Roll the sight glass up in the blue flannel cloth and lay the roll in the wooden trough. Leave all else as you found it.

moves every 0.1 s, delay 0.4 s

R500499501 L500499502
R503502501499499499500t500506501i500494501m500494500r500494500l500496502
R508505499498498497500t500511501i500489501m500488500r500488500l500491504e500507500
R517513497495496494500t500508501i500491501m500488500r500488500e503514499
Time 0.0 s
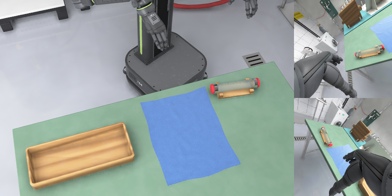C557 R512749482500600500566500425081t513490603i518589604m503590605r489590602l476588586e436736531 L592737510500600500434500575081t513510603i518411604m503410605r489410602l476412586e616673590

R528522493492493491500t500505500m500495500r500496500e504522498
R538530490489490488500t500502500r500498500l500498501e507529497 L500500501
R545536489487488485500t500511501i500495500m500498500r500499500e508532498
R548538488485488483500t500502500i500499500m500498500e510527497
R550539488485488482500t500507500i500498500
R551538487486490483500t501515499i500493500m500495500
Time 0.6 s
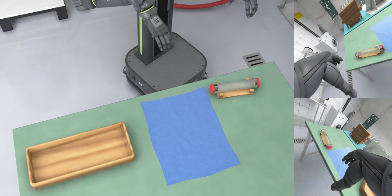C557 R516753480505600496569494428067t513499605i518579606m503578605r490578602l476579590e436740530 L592737510500600500434500575081t513510603i518411604m503410605r489410602l476412586e616673590

R553537486488493486500t500497500i500500499m500500499
R548529489493497490500i500502500m500501500
R539517493498502496500
R528507495502506500500i500502500
R517501492503511502500e520499477
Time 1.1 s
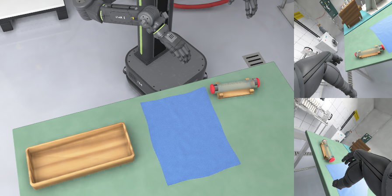C557 R537768474529594480575465444054t513509605i518575606m503576605r490577602l476578590e440748527 L592737510500600500434500575081t513510603i518411604m503410605r489410602l476412586e616673590

R519500492505513503500e529537484
R528500492507515505500e546567484
R540500493510516506500
R546499492510517507500e577551472
R547498491510519507500e579532472
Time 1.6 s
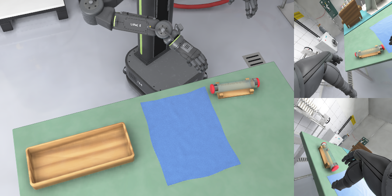C557 R553776469534591476571459443062t513502605i518577605m503577605r490577602l476578590e449741513 L592737510500600500434500575081t513510603i518411604m503410605r489410602l476412586e616673590

R545497493510519507500e568499467
R543497493510518507500e555458459
R539498492509518507500e546428457
R536500488509519507500e548417463
R533500486509520507500e550426475
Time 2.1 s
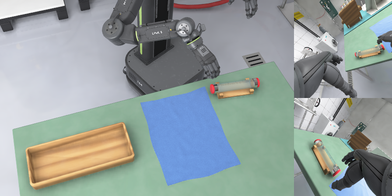C557 R567777465520596482557474422063t513502605i518577605m503577605r490577602l476578590e473765504 L592737510500600500434500575081t513510603i518411604m503410605r489410602l476412586e616673590

R533499486509520506500e557436485
R528497489507517505500e550455494
R521497492504512504500e540469498
R512497496502507502500e524484501
R506499499501503501500
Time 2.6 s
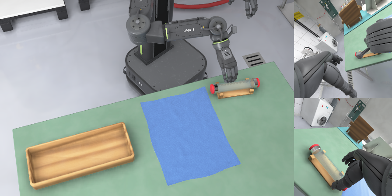C557 R584778462506600493536491407063t513502605i518577605m503577605r490577602l476578590e496741489 L592737510500600500434500575081t513510603i518411604m503410605r489410602l476412586e616673590

R502498501
hold
hold
hold
hold
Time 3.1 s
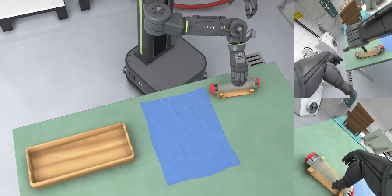C557 R592778458500600500520500402063t513502605i518577605m503577605r490577602l476578590e511728488 L592737510500600500434500575081t513510603i518411604m503410605r489410602l476412586e616673590

hold
R500498502
hold
R500498503
hold
R500499502
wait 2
R500503501t500501500i500499500m500499500r500499500l501499501e502498499
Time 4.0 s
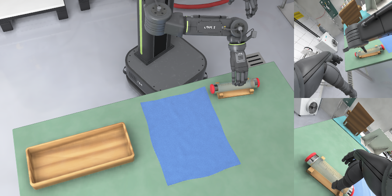C557 R592778459500600500520500402063t513502605i518577605m503577605r490577602l476578590e511728488 L592737510500600500434500575081t513510603i518411604m503410605r489410602l476412586e616673590

R500508501t500504500i500497500m500498500e503498500
R500517501t500500499i500499500m500499500e504499500
R500525500t500504500i500497500m500498500e505500500
R500531500t500499500i500501500m500501500e507500500
R499532500m500501500e507503500
R499526500m500501500e505506501
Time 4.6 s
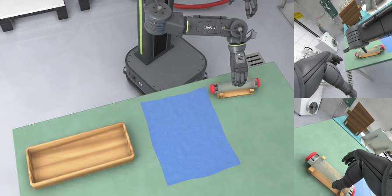C557 R592779459500600500520500402059t513504605i518575605m503576605r490577602l477578591e511728488 L592737510500600500434500575081t513510603i518411604m503410605r489410602l476412586e616673590

R499518500
R500509501
hold
hold
Rt500501500i500497500m500497500r500497500l500495501
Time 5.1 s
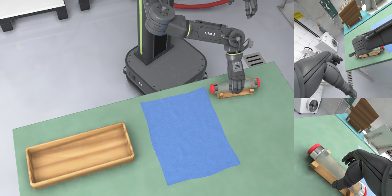C557 R592792458500600500520500402060t513503605i518576605m503576605r490576602l477577591e513728488 L592737510500600500434500575081t513510603i518411604m503410605r489410602l476412586e616673590

Rt500507500i500492500m500492500r500492500l500490501
Rt500510500i500488500m500488500r500488500l500487501
Rt500510500i500488500m500488500r500488500l500489500
Rt500510500i500489500m500489500r500489500l500496500
Rt500509500i500500499m500495500r500495500l500497500
Rt500502499i500498499m500500499r500499500l500497500
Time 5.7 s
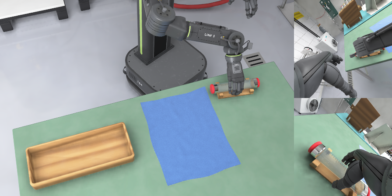C557 R592793458500600500520500402056t513505605i518573605m503573605r490573602l477572592e513729488 L592737510500600500434500575081t513510603i518411604m503410605r489410602l476412586e616673590

Rt501512498i500495499m500499499r500498499
Rt501519495i500489498m500495498r500497499
Rt501522495i500488498m500494498
R500498501t501523494i499486497m500492498l500498500
R500493501l500497500
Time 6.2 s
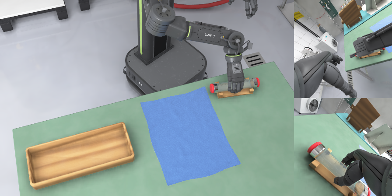C557 R592793458500600500520500402038t513513605i518564605m503562606r489562603l477561592e513729488 L592737510500600500434500575081t513510603i518411604m503410605r489410602l476412586e616673590

R500487502
R500476502e501483500 Le500501499
R500468502e501472501
R500467501e502472501
R500474501500501500500e502477502
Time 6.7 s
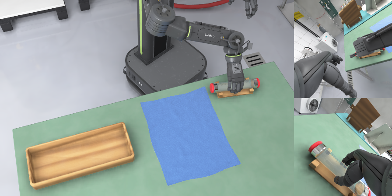C557 R592793458500600500520500402035t513515604i517562605m503562605r489562602l477559592e513729488 L592737510500600500434500575081t513510603i518411604m503410605r489410602l476412586e616673590

R500484501t499522495l501498499
hold
hold
hold
Rl500499500
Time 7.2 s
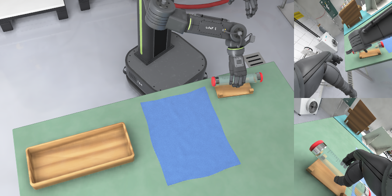C557 R592782458500600500519500402034t514515604i517562605m503561605r489561602l477558592e513721488 L592737510500600500434500575081t513510603i518411604m503410605r489410602l476412586e616673590

hold
B502498498
Rt498523495 B507492492
B514483483
B521474474
B528466466
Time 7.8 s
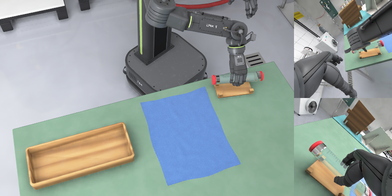C557 R592781458500600500519500402034t513514605i517561605m503561605r489561602l477558592e513719488 L592737510500600500434500575081t513510603i518411604m503410605r489410602l476412586e616673590

B533458459
R498499500 B537452453
B541448449
B543445446
B543444445
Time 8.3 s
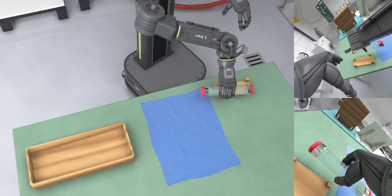C557 R577781439500600500511500401034t512514605i517561605m503561605r489561602l477558592e503719478 L581737490500600500440500580081t513510603i518411604m503410605r489410602l476412586e612673572

B542445446
B541447448
B539451452
B534457458
B529464465
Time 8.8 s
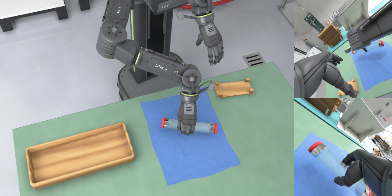C557 R536781400500600500492500400034t512514605i517561605m503561605r489561602l477558592e471719453 L549738450500600500456500590081t513510603i518411604m503410605r489410602l476412586e596673526

B522472472
B515481481
B508491490
hold
hold
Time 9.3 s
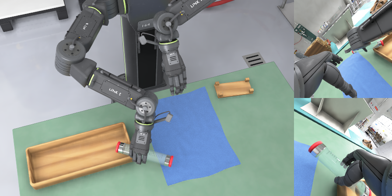C557 R497781374500600500477500403034t512514605i517561605m503561605r489561602l477558592e439719435 L518737421500600500470500596081t513510603i518411604m503410605r489410602l476412586e575673488

hold
L499500500
hold
hold
hold
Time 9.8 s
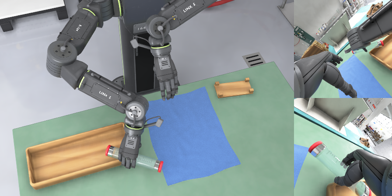C557 R491781371500600500475500403034t512514605i517561605m503561605r489561602l477558592e432719432 L513737418500600500473500596081t513510603i518411604m503410605r489410602l476412586e569673480

hold
hold
hold
R504499505500499500500 L506502503500501500500
R510499510500497500500e503494500 L513505506500502500500
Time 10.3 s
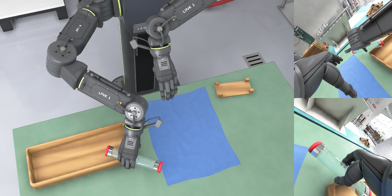C557 R490781371500600500475500403034t512514605i517561605m503561605r489561602l477558592e432719432 L513737417500600500473500596081t513510603i518411604m503410605r489410602l476412586e569673480

R520499520500493500500e507490499 L527511511500504500500
R529499529500490500500e508489499 L539516515500507500500
R536500538500487500500t499523494i501488498m501494499l500499500e510492498 L550522518500509500500
R541501543500485500500e513495497 L556525520500510500500
R544501546500484500500 L559526521500510500500
R545501546500484500500e521497495 L559527522500510500500
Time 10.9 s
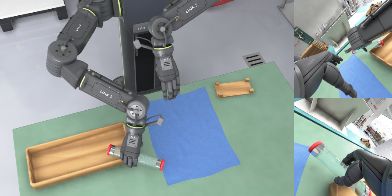C557 R493781373500600500478500403034t512514605i517561605m503561605r489561602l477558592e433717432 L516739419500600500475500597081t513510603i518411604m503410605r489410602l476412586e573673481

R546501547500483500500e527488496 L559527522500510500500
R546501547501483500500e531487496 L559527522501510500500e559529530
R545501547501483500500e533490497 L559527522501510500500e561540534
R544501547501484500500e533496497 L558527522501510500500e563553538
R543502545500484500500e534500497 L558527522500510499500e559562544
